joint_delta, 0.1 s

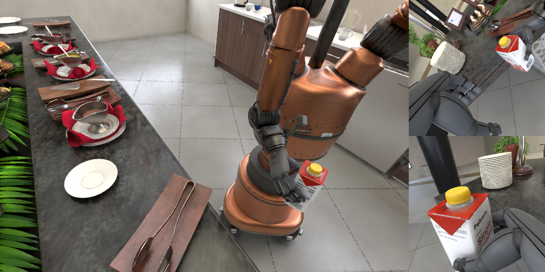R joints -2 57 -24 123 -32 -67 71, 513 -136 134, 39 77 -51, 89 -46 -2, 51, tips 13 8 105, 17 71 106, 3 71 105, -10 71 102. L joints -28 33 -23 109 48 21 -82, 504 42 274, 0 0 -100, -70 72 0, 53, tips 13 -6 104, 17 -72 105, 4 -72 105, -11 -73 102. Torso joints 277. Camera 860 -376 564, -76 -3 -65, -10 99 6

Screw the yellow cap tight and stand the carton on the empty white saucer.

R532466474521502491516485t501511500i500494500m500497500r500499500 L474467457541508458551499t500500500i500499500m500499500r500500500
